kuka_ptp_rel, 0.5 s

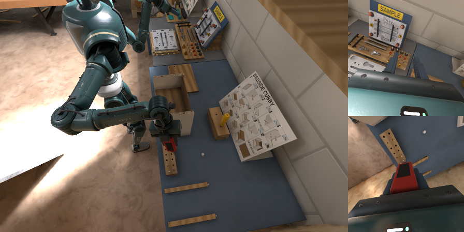R joints 98 126 -88 114 79 -90 -78, 191 -617 1091, 10 -20 -97, 90 -40 18, 42. L joints 33 -11 -4 128 -12 -106 -4, 517 187 1185, 82 0 -57, 0 -100 -1, 40. Torso joints 495. Base. Camera 110 -866 1712, 19 50 -85, 94 -34 1

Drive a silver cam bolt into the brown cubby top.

R: PTP_REL {A1 0.59, A2 0.85, A3 -4.55, A4 -2.25, A5 -2.02, A6 2.44, A7 -1.37}
R: GRIP(20.2)
L: PTP_REL {A1 -0.21, A2 0.01, A3 -0.01, A4 0.09, A5 0.02, A6 0.14, A7 0.01}
SET_torso({t1 1.0})
